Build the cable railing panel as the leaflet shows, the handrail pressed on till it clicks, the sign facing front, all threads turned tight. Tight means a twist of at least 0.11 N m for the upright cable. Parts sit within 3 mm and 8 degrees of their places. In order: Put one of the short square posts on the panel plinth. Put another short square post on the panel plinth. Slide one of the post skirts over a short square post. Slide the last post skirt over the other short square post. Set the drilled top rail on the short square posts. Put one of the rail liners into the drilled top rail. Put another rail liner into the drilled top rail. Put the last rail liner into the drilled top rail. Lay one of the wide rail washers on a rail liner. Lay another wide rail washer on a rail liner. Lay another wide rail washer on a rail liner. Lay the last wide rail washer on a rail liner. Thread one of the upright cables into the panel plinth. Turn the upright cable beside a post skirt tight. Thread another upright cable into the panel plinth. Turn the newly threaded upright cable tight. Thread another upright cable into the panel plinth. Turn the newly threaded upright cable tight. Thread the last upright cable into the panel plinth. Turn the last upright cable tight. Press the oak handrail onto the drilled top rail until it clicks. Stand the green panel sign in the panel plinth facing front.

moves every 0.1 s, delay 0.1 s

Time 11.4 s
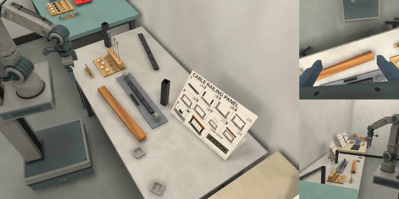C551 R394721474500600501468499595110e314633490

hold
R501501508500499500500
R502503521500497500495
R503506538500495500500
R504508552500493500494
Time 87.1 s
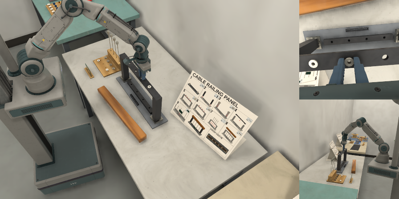C551 R483747492500600501448499585018e408647509

R500505500
hold
hold
R500501500500500500510
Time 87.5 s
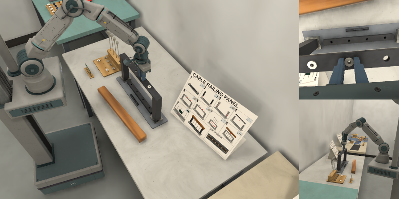C551 R483748492500600501448499585018e408648509

R500500500500500500509
hold
hold
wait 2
R499488501
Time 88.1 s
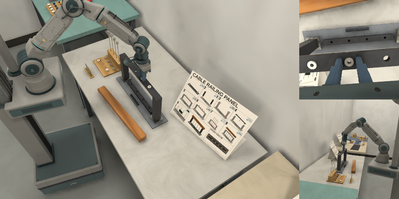C551 R483748492500600501448499585027e408648509

R495475505
R482468517
R467471530
R458484540e459474516
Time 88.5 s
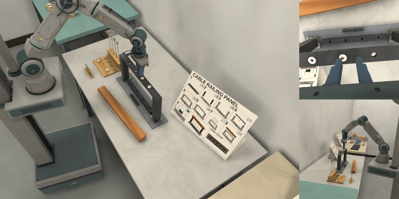C551 R478738496500600501448499585027e403642510

R455498544500500500503e461479518
R455511545
R457519544
R458524543
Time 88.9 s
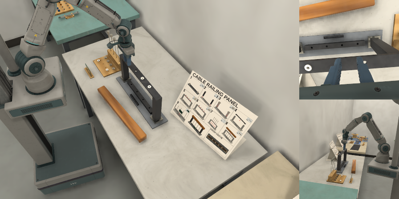C551 R459739514500600501448499585030e387633516

R459526543
R460527544
R461530544e485506523
R464532544e488510527
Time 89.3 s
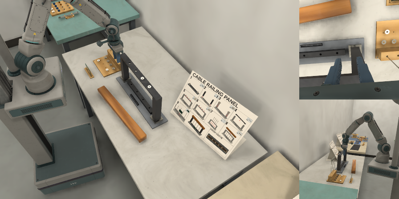C551 R442750532500600501448499586030e379632522

R465534545
R466534544
R467534544
R467535545
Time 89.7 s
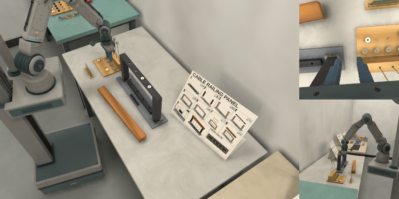C551 R427764550500600500448500586030e374637534

R467535545
R468535544
R468535544e486527532
R468535543e484529532
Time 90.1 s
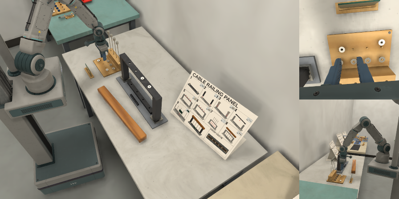C551 R413779568500600500448500586030e370646546

R469533541
R476526533
R483518523
R491509512
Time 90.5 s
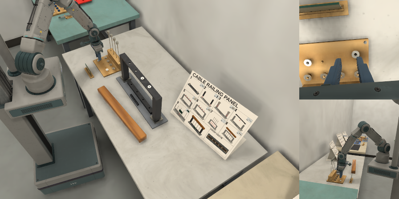C551 R402791584500600500448500586030e363657558

hold
hold
hold
hold
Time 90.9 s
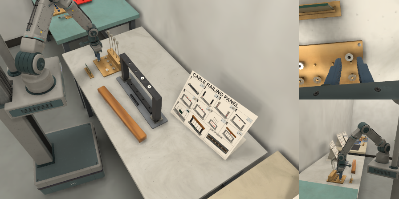C551 R400793585500600500448500585030e362660560

R500506500
R500512500
R501514499
R500512499
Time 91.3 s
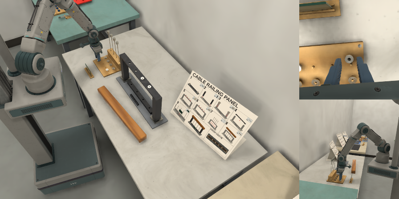C551 R400796585500600500448500586030e363661561

R500507500
R500503500
hold
R500500499500500500482
